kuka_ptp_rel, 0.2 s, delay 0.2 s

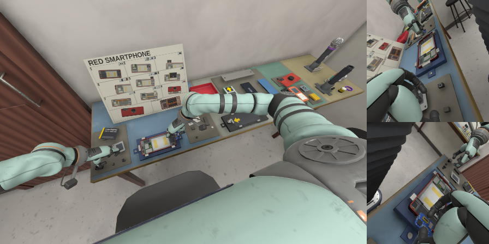R joints 45 51 -62 115 91 -68 -6, 352 -101 37, 0 -12 -99, 2 99 -12, 11, tips 14 23 91, 14 56 92, 5 38 53. L joints 50 76 -78 124 78 -34 4, 336 189 39, -4 0 -100, -40 92 1, 21, tips 13 -16 91, 14 -63 92, 5 -36 62. Torso joints 310. Base. Head -20 54. Camera 92 -24 585, 49 -20 -85, -34 -94 2

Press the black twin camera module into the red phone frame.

R: PTP_REL {A1 0.50, A2 -1.86, A3 -0.90, A4 -0.82, A5 -1.59, A6 -0.61, A7 1.70}
R: GRIP(0.0)
L: PTP_REL {A1 -2.16, A2 -0.05, A3 3.13, A4 -5.17, A5 14.96, A6 -9.82, A7 -20.59}
L: GRIP(21.4)
